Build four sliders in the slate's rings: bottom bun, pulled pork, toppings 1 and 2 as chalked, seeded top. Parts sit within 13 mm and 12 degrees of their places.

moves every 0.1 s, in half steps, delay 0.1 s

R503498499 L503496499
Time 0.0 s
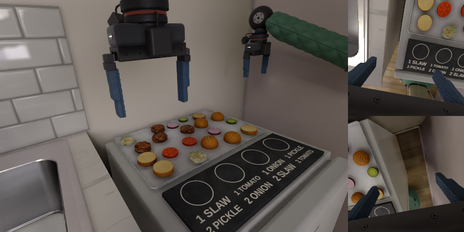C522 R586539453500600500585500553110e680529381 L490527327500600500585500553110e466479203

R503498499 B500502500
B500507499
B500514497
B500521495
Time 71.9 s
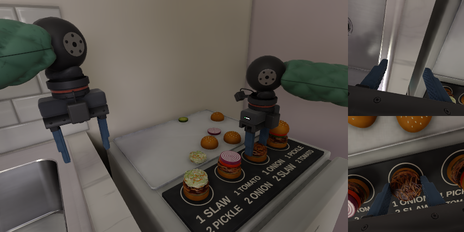C522 R555577365500600500582500557055e671534316 L450554335501600500582500557069e402506218

hold
hold
R501484498
R501460498
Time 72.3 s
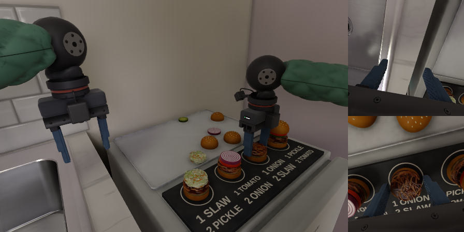C522 R555576365500600500582500557065e671534316 L450554335501600500582500557069e402506218

R492448519
R477458555
R461474588
R454486602
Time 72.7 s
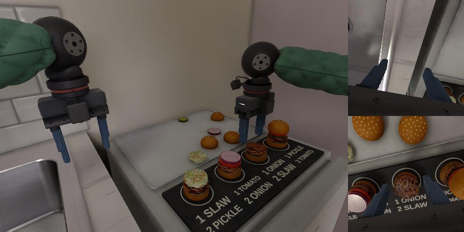C522 R550568375500600500582500557065e664531323 L450554335501600500582500557069e402506218

R452496608
R452502608
R456508603
R457512597
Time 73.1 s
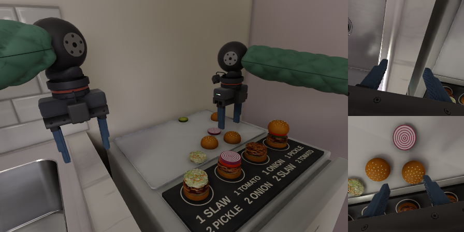C522 R540569397500600499582500557065e649528333 L450554336501600500582500557069e402506218

R464520580
R475524558
R490522532
R498510513
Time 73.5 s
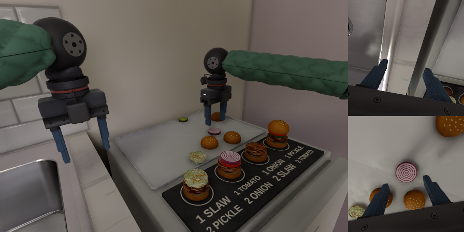C522 R534574410500600499582500557065e638526338 L450554335501600500582500557069e402506218

hold
hold
hold
hold
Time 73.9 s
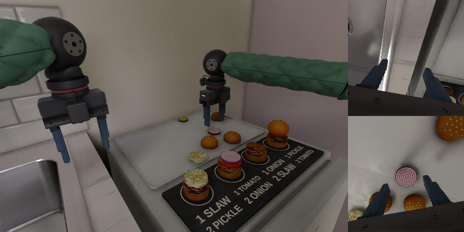C522 R534574411500600500582500557065e638526338 L450554335501600500582500557069e402506218

hold
R503500499
hold
hold
hold
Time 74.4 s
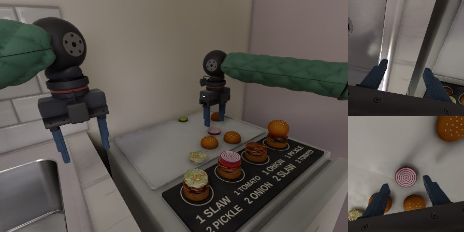C522 R534574411500600500582500557065e638526338 L450554335501600500582500557069e402506218

R501512498
R503528499e486500503
R502536497
R503532499
R502524497
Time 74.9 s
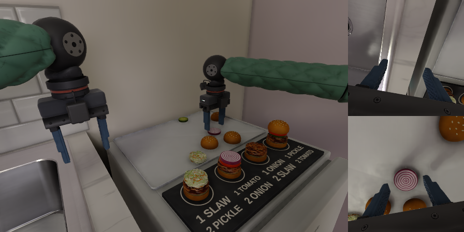C522 R534580411500600500582500557065e638527337 L450554335501600500582500557069e402506218

R503516499
hold
hold
hold
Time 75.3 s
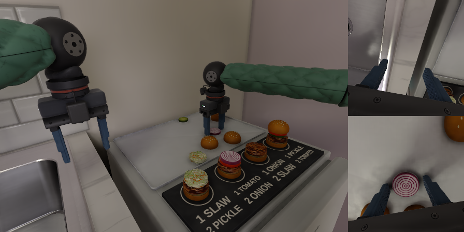C522 R534583411500600500582500557065e638527336 L450554335501600500582500557069e402506218

R504498498500500500483
hold
hold
hold
hold
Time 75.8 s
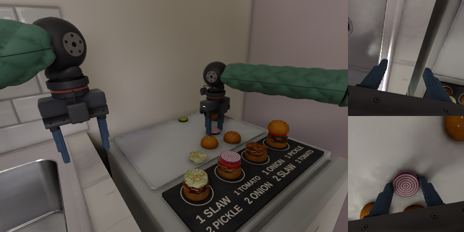C522 R534583411500600500582500557050e638527336 L450554335501600500582500557069e402506218

R501496498
hold
hold
hold
R503474495
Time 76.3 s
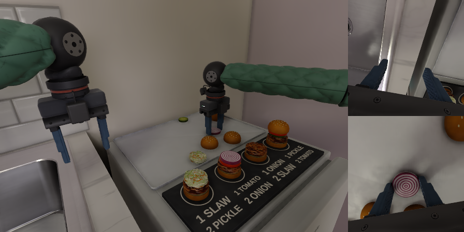C522 R534583411500600500582500557050e638527336 L450554335501600500582500557069e402506218

R507448486
R518428464
R530426438
R539440415
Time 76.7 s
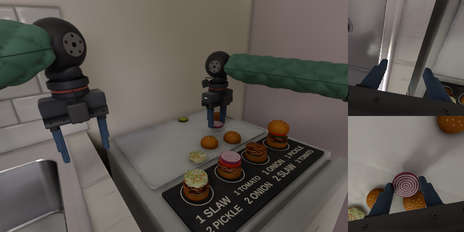C522 R537572404500600500582500557050e644527336 L450554335501600500582500557069e402506218

R547458401
R550482393
R550494393
R547506396
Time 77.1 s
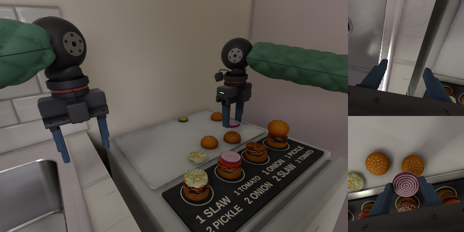C522 R546566384500600501582500557050e659530327 L450554335501600500582500557069e402506218

R543512403e554512460
R537518419
R529520437
R516522463
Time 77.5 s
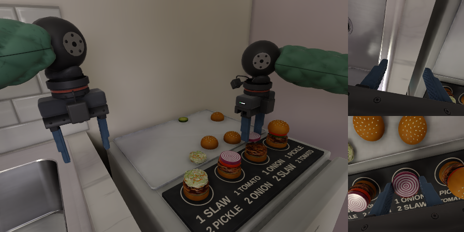C522 R554569367500600501582500557050e670532319 L450554335501600500582500557069e402506218

R508520481
R503510495
hold
hold
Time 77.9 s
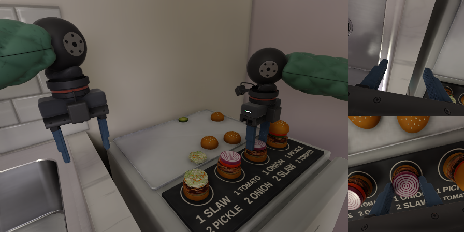C522 R555572365500600500582500557050e671533317 L450554336501600500582500557069e402506219

R501498498
R501498498500500500509
hold
hold
hold
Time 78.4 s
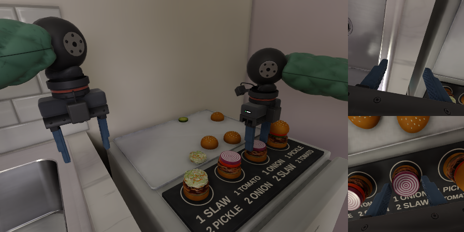C522 R555573365500600500582500557059e671533317 L450554335501600500582500557069e402506218

R501494498
R499478502
R495460511
R478460538
R459470566
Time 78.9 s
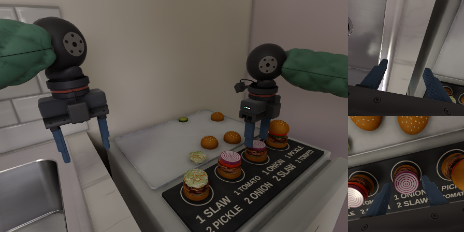C522 R554568367500600500582500557059e668532321 L450554335501600500582500557069e402506218

R445484586
R443492589
R442494591
R445496591
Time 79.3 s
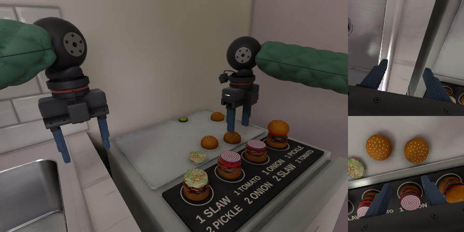C522 R543565384500600499582500557059e653530330 L450554336501600500582500557069e402506219

R446498589
R446500589
R445502591
R445504593
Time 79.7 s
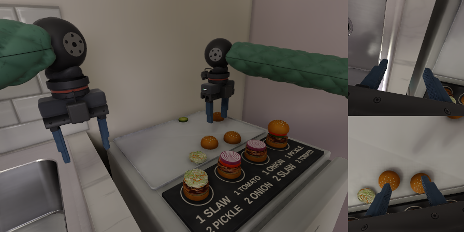C522 R531566403501600499582500557059e636525339 L450554335501600500582500557069e402506218

R446506592
R446506592
R446510589
R447512587
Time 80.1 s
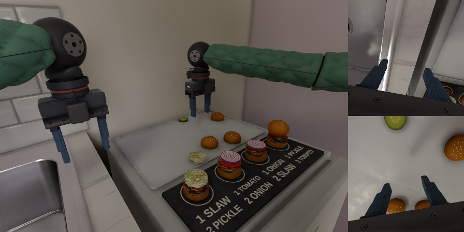C522 R519568422501600499582500557059e617518346 L450554335501600500582500557069e402506218

R449514584
R454516577
R466520559
R481520538
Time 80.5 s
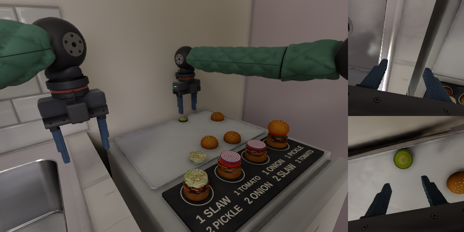C522 R508571439500600499582500557059e598508351 L450554335501600500582500557069e402506218

R494512520
hold
hold
hold
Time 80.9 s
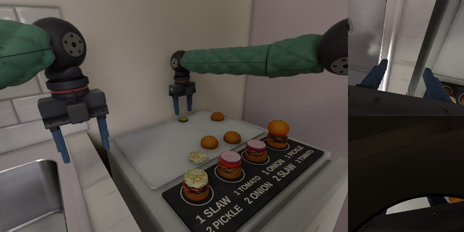C522 R506574443500600500582500557059e595507351 L450554335501600500582500557069e402506218

R501514498
R501530498
R501538498
R503532499
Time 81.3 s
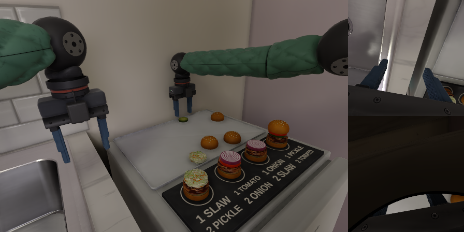C522 R506578443500600500582500557059e593507350 L450554335501600500582500557069e402506218

R502524497
R505514496
R505506496
hold
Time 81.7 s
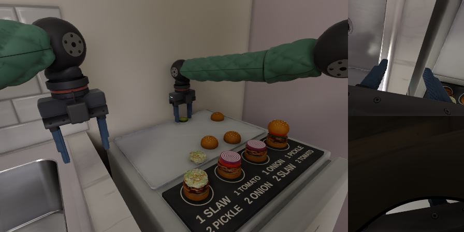C522 R506583443500600500582500557059e592508350 L450554335501600500582500557069e402506218

hold
hold
R503496499500500500483
hold
hold
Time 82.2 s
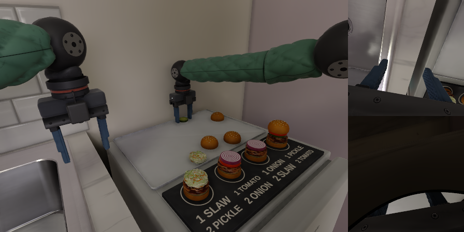C522 R506584443501600500582500557059e591507350 L450554335501600500582500557069e402506218

R502496497
hold
hold
hold
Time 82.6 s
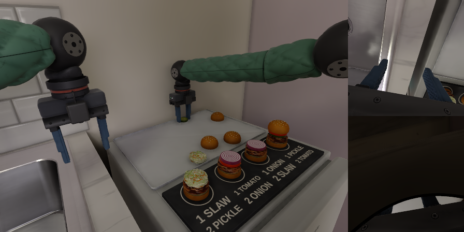C522 R506584443501600500582500557042e591508350 L450554335501600500582500557069e402506218

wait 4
R504476483
R506456467
R507446441
R505446416
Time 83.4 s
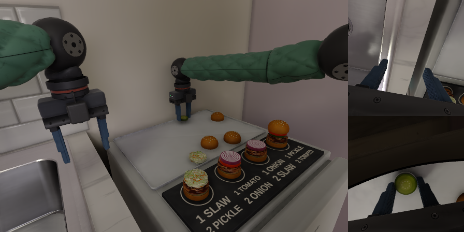C522 R506579439501600500582499557042e599512349 L450554335501600500582500557069e402506218

R505456394499500502500
R504464389
R504472386
R504478389e531534473
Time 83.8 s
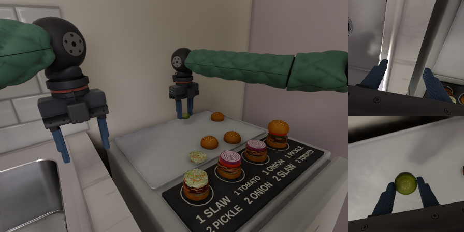C522 R507570418500600501582500557042e612522342 L450554335501600500582500557069e402506218

R504482386
R504484386
R505486384
R504488381
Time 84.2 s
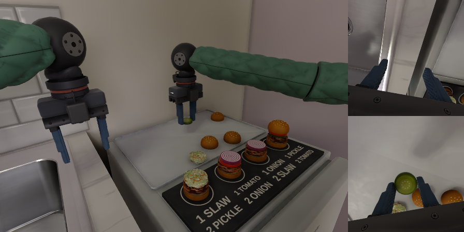C522 R508567395500600501582500557042e620530335 L450554335501600500582500557069e402506218

R505488384
R502490385
R504494386
R504496386
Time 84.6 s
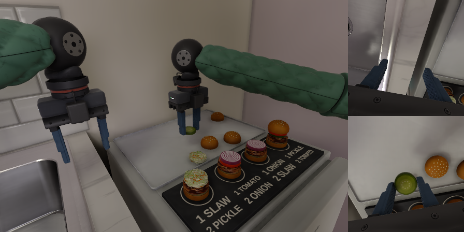C522 R508565372500600500582500557042e624537326 L450554335501600500582500557069e402506218

R506498382e515514481
R505498387e527486517
R507502395e525480524
R505506401e511498502
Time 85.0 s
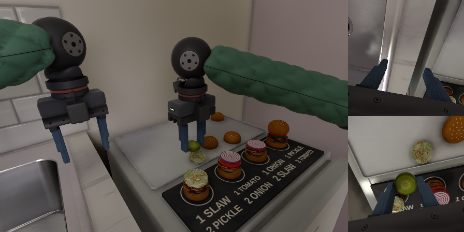C522 R508565348500600501582500557042e630538325 L450554335501600500582500557069e402506219

R502510419e500514483
R502512433
R503516461
R503518482
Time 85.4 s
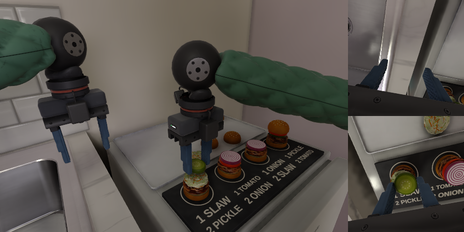C522 R509567333500600500582500557042e632541321 L450554335501600500582500557069e402506219

R502512497
R503504499
hold
hold
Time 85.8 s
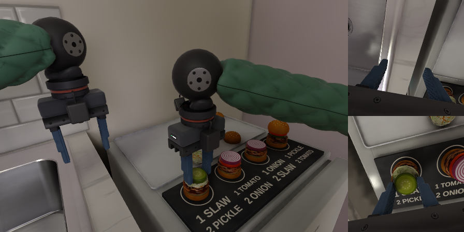C522 R509570332500600500582500557042e632541320 L450554335501600500582500557069e402506219

hold
hold
R503498499500500500521
R503498499
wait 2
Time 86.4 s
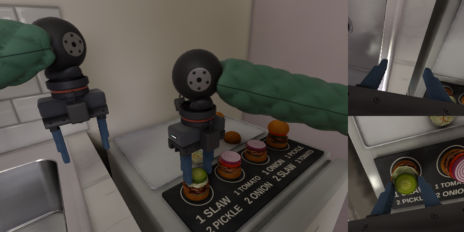C522 R509570332500600500582500557064e632541321 L450554335501600500582500557069e402506219

hold
hold
R503486502 L509496504
R504464508e492482526 L519494511
R506458533e499456555 L536492522
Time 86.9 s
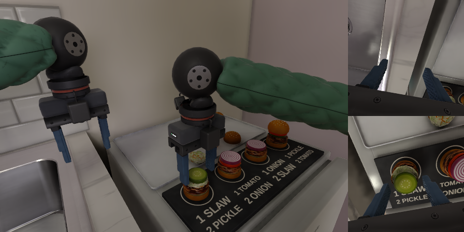C522 R509567332500600500582500557063e632540322 L451554336501600500582500557069e403507220

R510470570e504448564 L550490532
R515494598e506456551 L560490539
R517514606 L565490543
R513526604 L565490540
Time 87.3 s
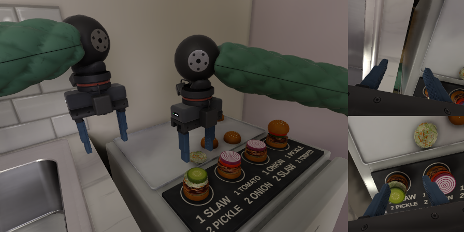C522 R511565350500600500582500557063e634532332 L462553344501600500582500557069e409510230

R513534597 L561496535
R511534578 L547500527502500501500
R510532556 L534504521
R506524531 L519504511
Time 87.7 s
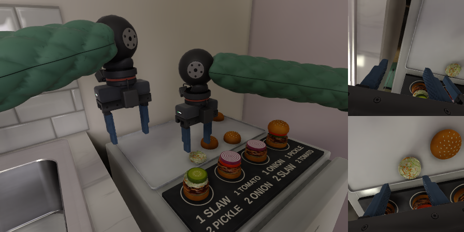C522 R513572367500600499582500557063e635529335 L472553351500600500582500557069e414513238

L512502504
R502500501
hold
hold
